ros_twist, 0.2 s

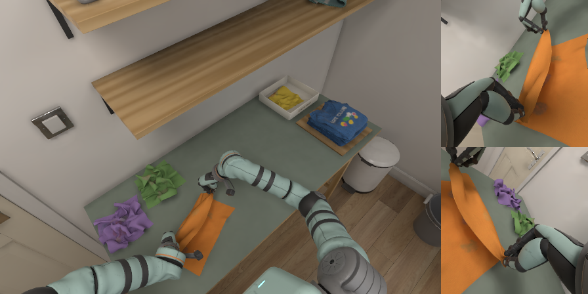R 563 -206 864, 0 0 -100, 73 68 0, 0, tips 12 27 105, 19 37 104, 3 39 104. L 464 7 867, 0 0 -100, -97 22 0, 0, tips 12 -30 104, 17 -36 103, 4 -39 106. Base. Camera 132 4 1720, 52 -34 -78, -62 -78 -7

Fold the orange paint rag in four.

right_twist: {linear: {x: -0.070, y: -0.039, z: -0.046}, angular: {x: 0.00, y: 0.00, z: 0.00}}
right_gripper: {position: 0.000}
right_thumb: {thumb_x: 0.000, thumb_y: 0.000, thumb_z: 0.000}
right_index: {index_x: 0.000, index_y: 0.000, index_z: 0.000}
right_middle: {middle_x: 0.000, middle_y: 0.000, middle_z: 0.000}
left_twist: {linear: {x: -0.076, y: -0.048, z: -0.043}, angular: {x: 0.00, y: 0.00, z: 0.00}}
left_gripper: {position: 0.000}
left_thumb: {thumb_x: 0.000, thumb_y: 0.000, thumb_z: 0.000}
left_index: {index_x: 0.000, index_y: 0.000, index_z: 0.000}
left_middle: {middle_x: 0.000, middle_y: 0.000, middle_z: 0.000}
cmd_vel: {linear: {x: 0.000, y: 0.000}, angular: {z: 0.00}}
